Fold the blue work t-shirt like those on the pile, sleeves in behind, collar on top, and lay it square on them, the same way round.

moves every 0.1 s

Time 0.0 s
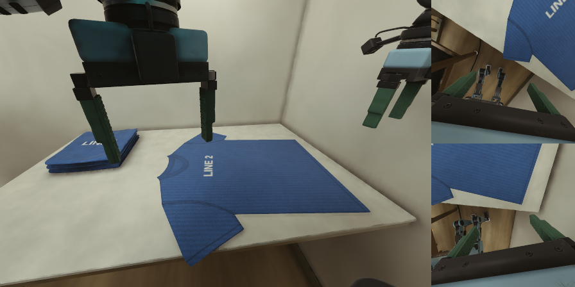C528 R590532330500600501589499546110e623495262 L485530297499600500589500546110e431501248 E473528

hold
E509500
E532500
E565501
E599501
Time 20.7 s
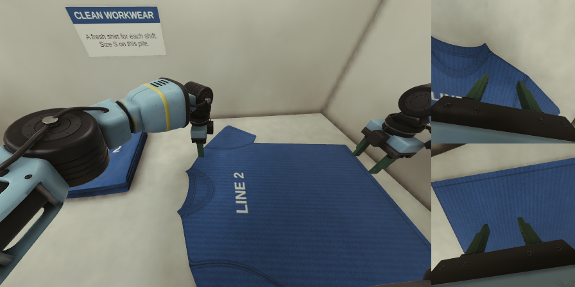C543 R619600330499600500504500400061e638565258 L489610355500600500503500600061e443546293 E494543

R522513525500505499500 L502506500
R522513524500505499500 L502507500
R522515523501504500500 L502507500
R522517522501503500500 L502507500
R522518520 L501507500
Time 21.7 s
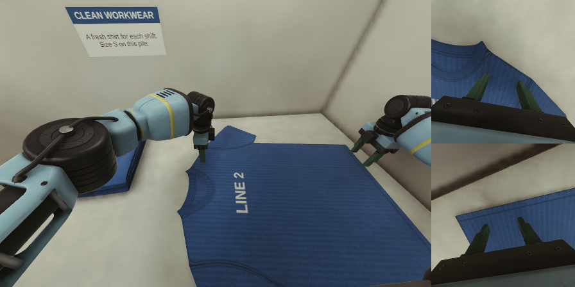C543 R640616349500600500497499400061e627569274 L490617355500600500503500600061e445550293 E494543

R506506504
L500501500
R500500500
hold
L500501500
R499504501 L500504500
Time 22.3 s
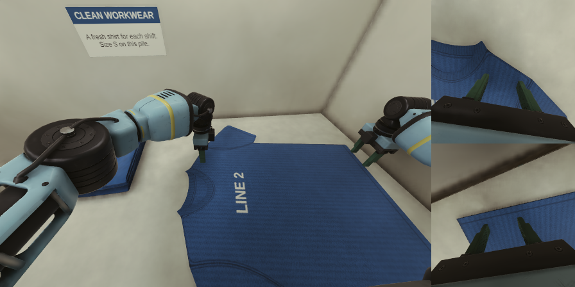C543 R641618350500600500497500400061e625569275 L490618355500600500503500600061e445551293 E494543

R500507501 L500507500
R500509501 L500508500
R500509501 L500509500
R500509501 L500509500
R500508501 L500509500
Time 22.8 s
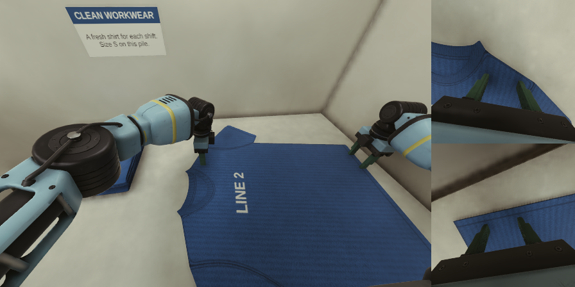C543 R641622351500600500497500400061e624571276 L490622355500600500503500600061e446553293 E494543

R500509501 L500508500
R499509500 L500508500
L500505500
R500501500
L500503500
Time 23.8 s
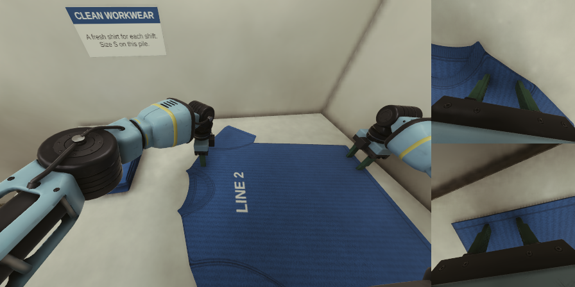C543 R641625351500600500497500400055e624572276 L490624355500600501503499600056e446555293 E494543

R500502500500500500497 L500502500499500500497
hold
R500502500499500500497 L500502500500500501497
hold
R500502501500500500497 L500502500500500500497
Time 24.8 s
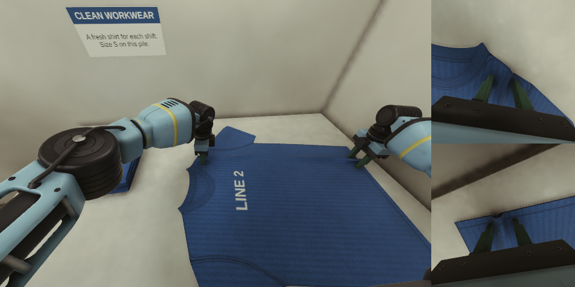C543 R641625351500600500497500400040e624572276 L490624355500600501503499600041e446555293 E494543

R500502500500500500497 L500502500499500500497
hold
R501502500500500500497 L500502500500500500497
hold
R500502500499500500497 L500502500500500500497
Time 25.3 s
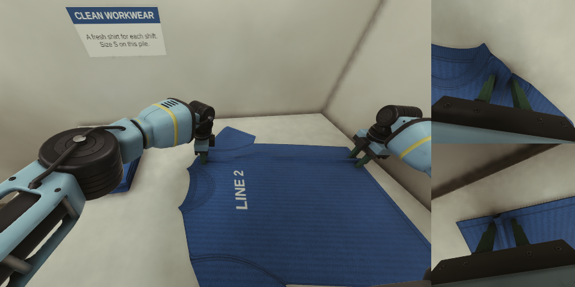C543 R641625351500600500497500400032e624572276 L490624355500600500503500600033e447555293 E494543

hold
R500502500500500500497 L500502500500500500497
hold
R500502500500500500497 L500502500500499500497
hold
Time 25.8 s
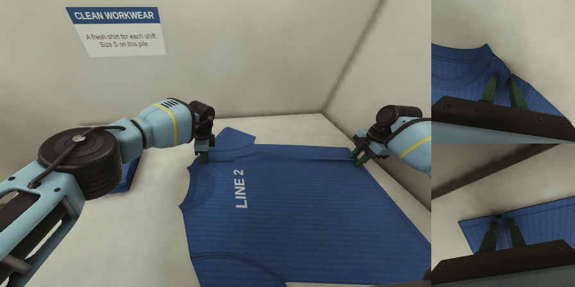C543 R641625351500600500497500400026e624572276 L490624355500600501503499600027e446555293 E494543

R501502500500500500497 L500502500499500500497
hold
R500502500499500500497 L500502500500500500497
hold
R500502501500500500497 L499502500500500500497
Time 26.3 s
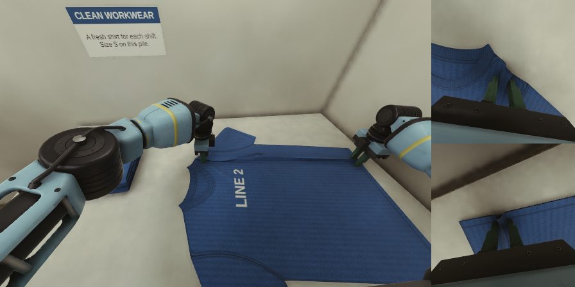C543 R641625351500600500496500400017e624572277 L490624355500600500503500600019e447555293 E494543

hold
R500502500500500500497 L500502500500500500497
hold
R501502500500500500497 L500502500500500500497
hold
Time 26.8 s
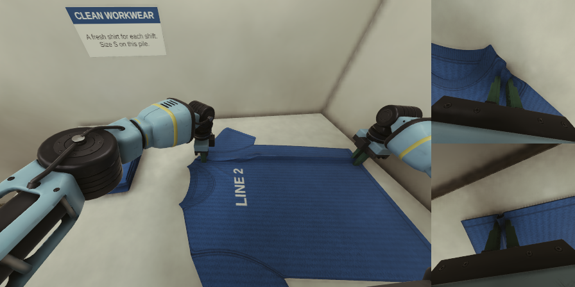C543 R641625351500600500497500400012e624572276 L490624355500600501503499600013e446555293 E494543

R500502500499500500497 L500502500499500500497
hold
R500502500500500500497 L500502500500500501497
hold
L500502500500500500500
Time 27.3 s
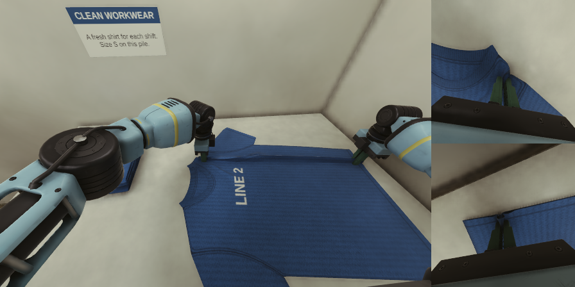C543 R641625351500600500496500400004e624572276 L490624355500600500503500600006e447555293 E494543

hold
hold
R501502500500500500508
hold
hold
hold
hold
R500502500499500500490
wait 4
R500497500 L499498500
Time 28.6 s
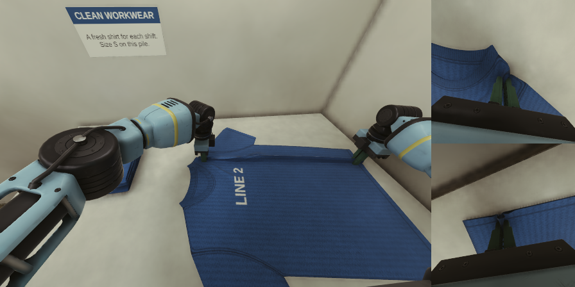C543 R641625351500600500496500400004e624572277 L490624355500600500503500600006e447555293 E494543

R499491500501500500500 L499492501501500500500
R499485500502500500500 L498486501502500500500
R498482500502500500500 L498481501502500500500
R497478501503500500500 L497478501502500500500
R496476502503500500500 L496477502503500500500
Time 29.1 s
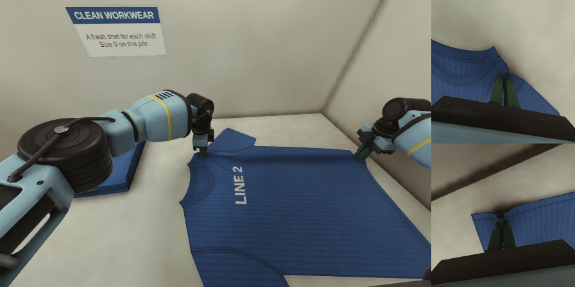C543 R640617351500600503497503400004e626570274 L489617355500600503503497600006e442549293 E494543

R494475503505500500500e508492495 L494476502505499500500
R493475505506499500500e508491493 L493475503507499500500
R492475507507499500500 L491475503508499500500
R491476509508499500500 L490475503508499500500
R490476509509499500500 L490476504508499500500
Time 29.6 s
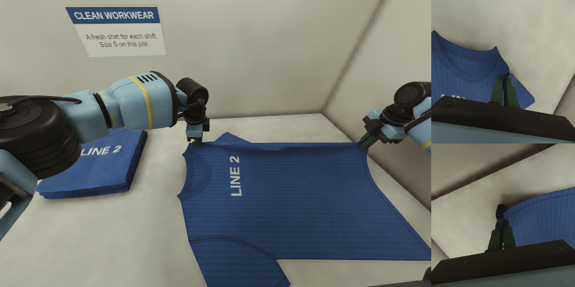C543 R637605354500599513498513401004e629566272 L485605357500599514502486599006e432540292 E494543

R490476509509499500500 L490476504508499500500
R490475509508499500500 L490476503508499500500
R490475509508499500500 L489475504508499500500
R490476509508499500500 L489475504508499500500
R490476509509499500500 L489475504508499500500
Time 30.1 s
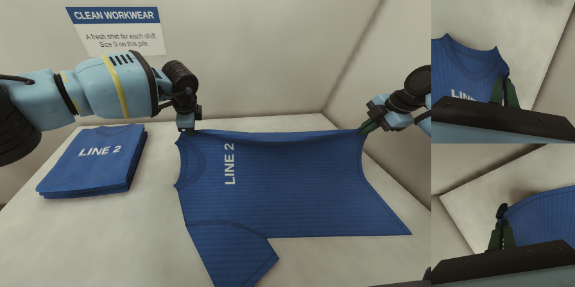C543 R631590359500596529500529404004e631565271 L479590359500595530500470595006e423531290 E494543

R490475509509499500500 L490475504508499500500
R490475510508499500500 L490476504508499500500
R489476511508499500500 L489477504508499500500
R488478512508499500500 L488477505508498500500
R488477512509499500500 L488477505508498500500
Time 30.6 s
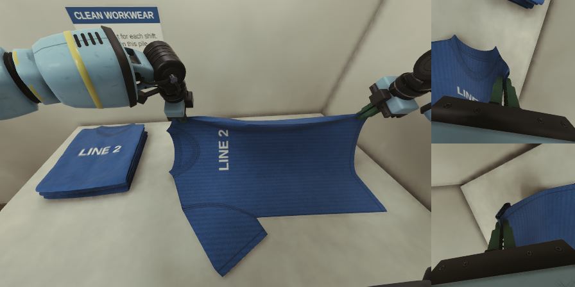C543 R625578365499590543502543410004e630563272 L474578361499590544498456590006e415524286 E494543

R488477512509499500500 L488476506508499500500
R488478512508498500500 L488477506507499501500
R489478512508498500500 L489478505507499501500
R490480510508499501500 L490481504507499500500
R491483509507499501500e499495503 L491483504507499500500
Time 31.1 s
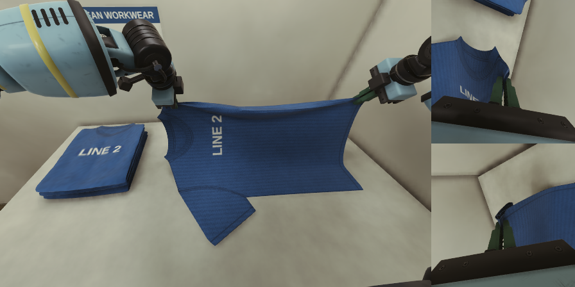C543 R619566371497583556504556417004e628561275 L468566364498583556497444583006e410519282 E494543

R493486507505499500500 L492486503505499500500
R495489506504500500500 L494489503503499501500
R496494504 L497494502
R499498501 L499498501501500500500
L500500500
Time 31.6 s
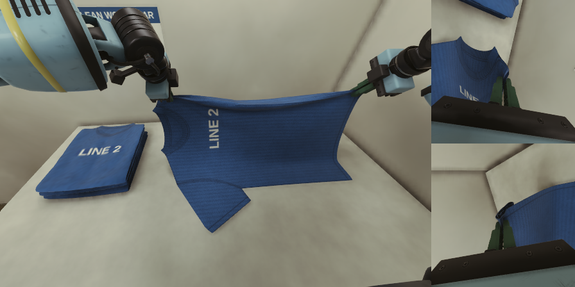C543 R616561373497580560504561421004e627560277 L465561365497580561496439579006e408518281 E494543

hold
hold
hold
hold
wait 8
R500499500
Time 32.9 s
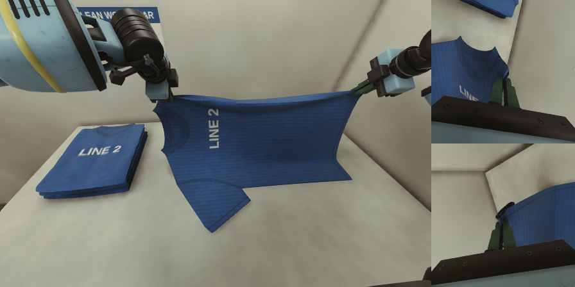C543 R616561373497580560504560420004e627560276 L465561365497579561496439579006e408518281 E494543

R500495500 L500495499
R500488500e494496504 L500488499e499496500
R500480500501500500500e491491504 L499480499e499492500
R500474500e491484503 L499474500501500500500e500487499
R500471499501500500500e491480504 L499471500e502485498
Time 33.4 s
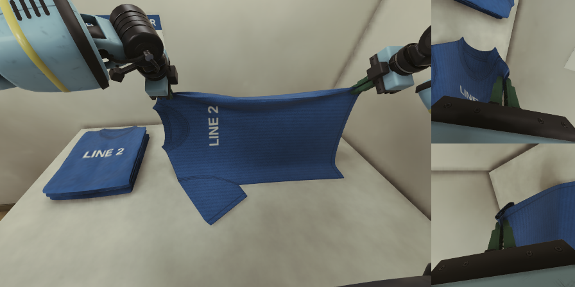C543 R616560375496579561504561421004e624562281 L465560367497579561496439579006e408521283 E494543

R500471499e491479503 L500470499e503482497
R500473499e492477501 L500472499501499500500e503480496
R500474499e493476500 L500475499e504480496
R500477500501500500500e493478499 L500477500501500500500e504481495
R500477500e493478498 L500478500e505481494
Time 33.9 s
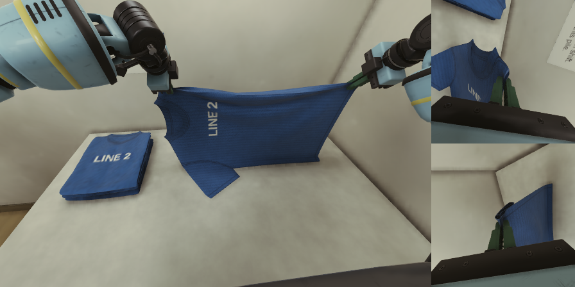C543 R615559382496579562504562422004e619564288 L464559373497578562496438578006e409525288 E494543

R500478500e493477497 L500478499e505481493
R501479499e492477497 L499480499e507482493
R500482500e490478496 L500482500e508483492
R500483500e488477496 L500483500e510484491
R499488501e486477495 L499488501499500500500e513486490
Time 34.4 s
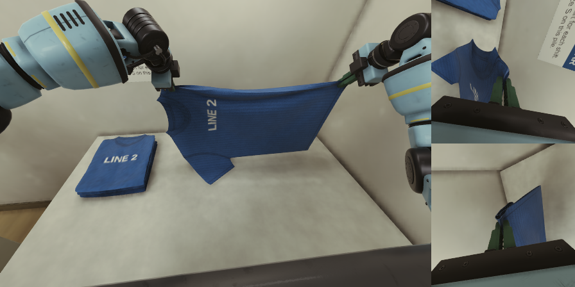C543 R614561392496578562504562422004e613565297 L463561384497578562496438578006e412528294 E494543

R499497502499500499500e486481495 L499497501e514492491
R500506502498500499500e488492499 L500507502498500500500e510501496
R500508502 L500510502
hold
hold
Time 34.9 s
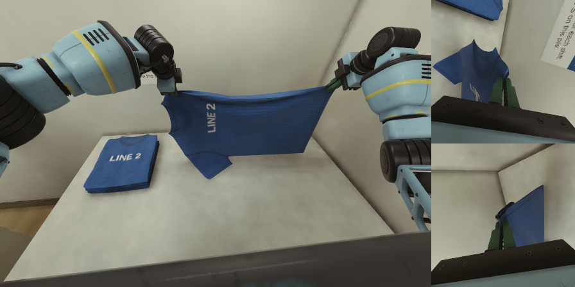C543 R613568400497580560504560420004e607566303 L463569392497580560496440580006e415533299 E494543

hold
R500498498
hold
hold
hold
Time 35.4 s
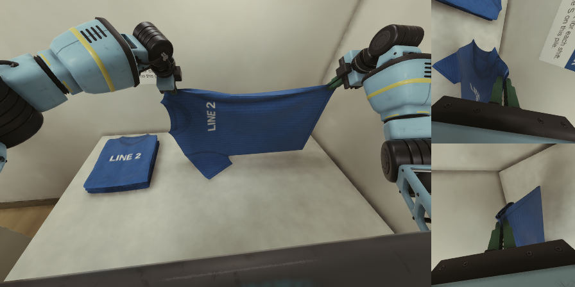C543 R613567400497580560504560420004e607566303 L463567392497580560496440580006e415533299 E494543

hold
hold
hold
hold
hold
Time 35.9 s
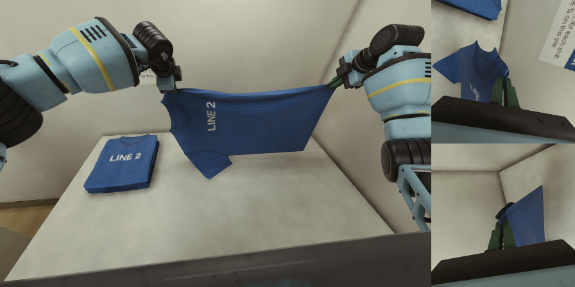C543 R613567400497580560504560420004e607566303 L463567392497580560496439579006e415533299 E494543

hold
R499495503502500500500 L498495501501500500500
R497490506503500500500 L497490504503500500500
R496487509505500501500 L496486506505499501500
R495485511506499501500 L495485507506499501500
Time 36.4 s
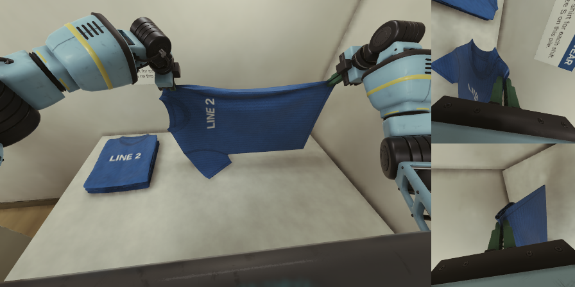C543 R612564402496577563504563423004e606565304 L461564394496577564496436577006e415531299 E494543

R495482513508499500500 L495482509508499501500
R494479514509499500500 L493479510509499501500
R493478515510499501500 L493478510509499500500
R493477516510499501500 L493478511509499500500
R493478516510500501500 L493478511510499501500
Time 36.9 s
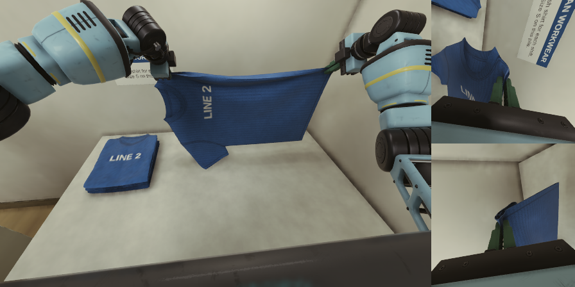C543 R609553410494567574505575433004e603561307 L458553399495567574495425566006e414529298 E494543

R493478516510500501500 L493478511510499501500
R493478516510499500500 L493478512509499501500
R492479517509499500500 L492478514509499501500
R492480518509500501500 L492480515509499501500
R492481519509500501500 L492482515509499501500
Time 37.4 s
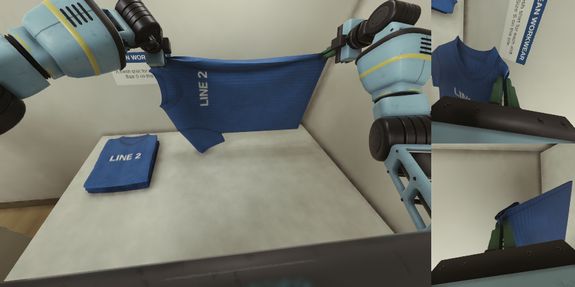C543 R605543419492554584504584447004e598556310 L454542406492553584495415553006e414527297 E494543

R492481519509500501500 L492482515509500501500
R492480519510499501500 L491482516509500501500
R492481518510499500500 L491482515509499501500
R492483517509500500500 L492483515508499501500
R493484516508500501500 L493484513508499501500
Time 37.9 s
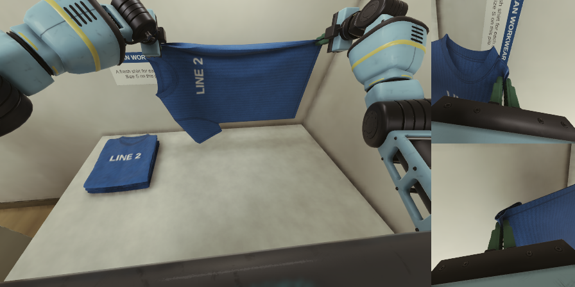C543 R601533429491539592504592461004e592548312 L450533414491539591496408539006e417527298 E494543

R494486514507500501500 L494486511507500501500
R496488511506500501500 L495488509506500501500
R496491508504500500500 L496491507504499500500
R498494505 L498495504
L499498502501500500500
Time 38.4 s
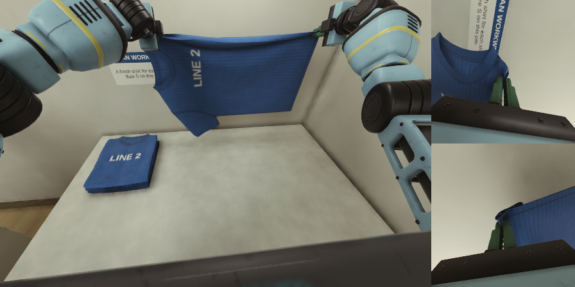C543 R598528434490531594503595469004e587539313 L448527419490531594497405531006e420527299 E494543

hold
hold
hold
hold
hold
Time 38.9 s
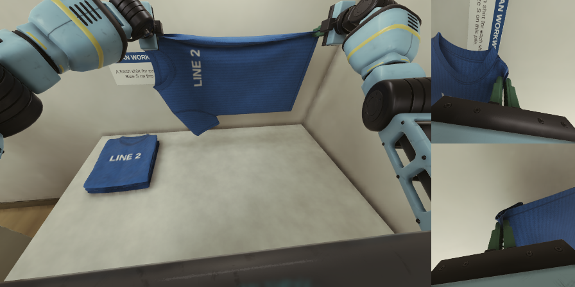C543 R598528435490532594503595469004e587539313 L448527419490531595497405531006e420527299 E494543

hold
hold
hold
hold
hold
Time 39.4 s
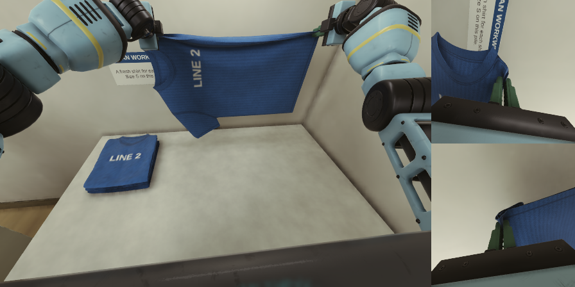C543 R598528435490532594503595469004e587539313 L448527419490531595497405531006e420527299 E494543

hold
hold
hold
hold
hold
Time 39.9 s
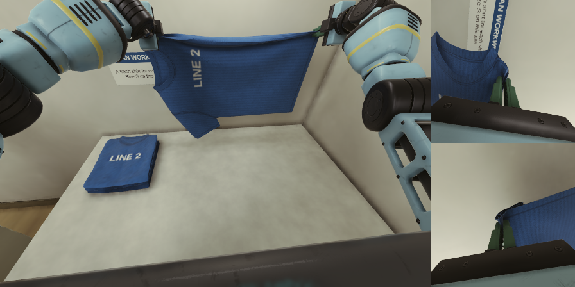C543 R598528435490532594503595469004e587539313 L448527419490531595497405531006e420527299 E494543

hold
hold
hold
hold
hold
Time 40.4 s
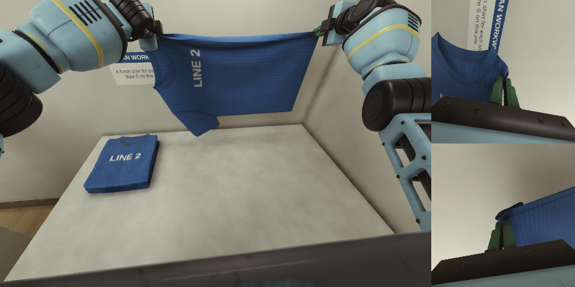C543 R598528435490532594503595469004e587539313 L448527419490531595497405531006e420527299 E494543

hold
hold
hold
hold
hold
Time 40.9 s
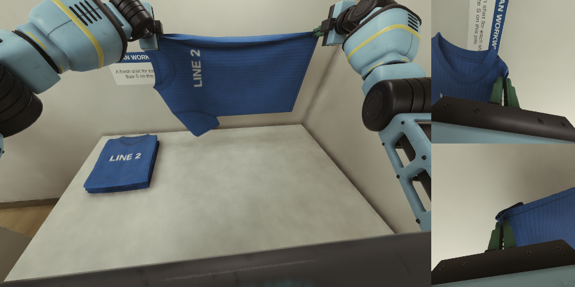C543 R598528435490532594503595469004e587539313 L448527419490531595497405531006e420527299 E494543

hold
hold
hold
hold
hold
hold
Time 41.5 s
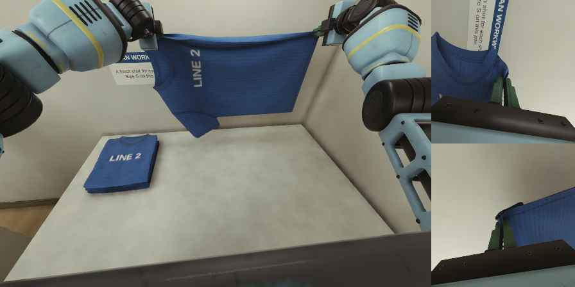C543 R598528435490532594503595469004e587539313 L448527419490531595497405531006e420527299 E494543

R500504500500500500500 L500504499499500500500
R500509499498500500500 L500509499498500500500
R501514499497500500500 L500514499496500500500
R501515498496500500500 L501516498495500499500
R501517496495500499500 L501517495495500499500
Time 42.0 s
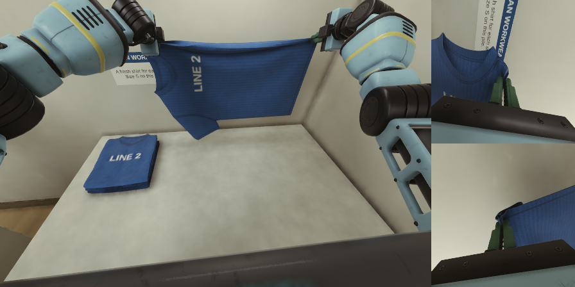C543 R598534434490537593503593463004e588542313 L448534418490537592496407537006e419528299 E494543

R501518493494500499500 L501518492495500499500
R502519489495500499500 L500518489495500500500
R502516486496500500500 L501516486495500500500
R502515483496500500500 L502515483496500500500
R502513481496500500500 L502513482496500499500
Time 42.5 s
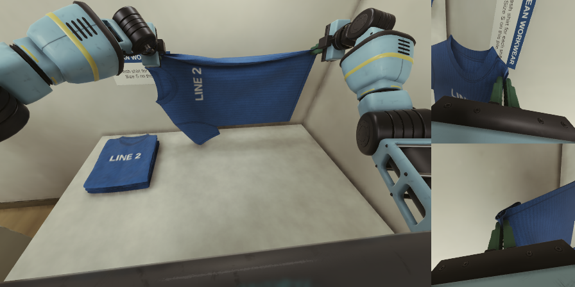C543 R599543427491545589504589455004e592554312 L449543411491544589496410544006e413530298 E494543

R502514481496500500500e515523492 L501514481496500499500
R502515481496500500500e515520492 L502514481496500499500
R502515482496500499500e513519492 L502515482496499500500
R502515483497500500500 L502514483496500500500
R502516483497500500500 L502515483497500500500
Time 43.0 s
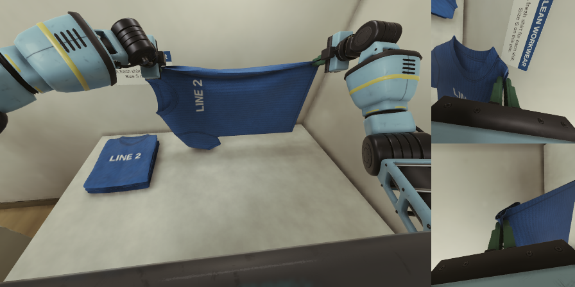C543 R600551417491551586505586450004e599566308 L450550401491551586495414550006e405531295 E494543

R502515483497499500500 L501515483498500500500
R502516483 L502516483497500500500
R502516483498500500500 L501516484497500500500
R502516484497500500500 L502516484497500499500
R502516484497500499500 L501516484497500499500
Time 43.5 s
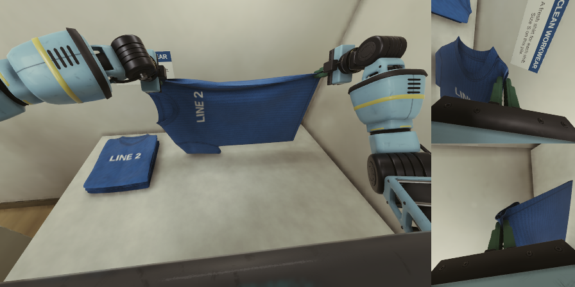C543 R601558409491554584505584446004e605576302 L450558393491554584495416554006e400533293 E494543

R502516484497500499500 L502516484497500500500
R502516483497500500500 L502516483e493501496
R503516483497500500500 L502516483498499500500
R502516484497500500500 L502515483497500499500
R502517484497500500500 L501517484497500500500
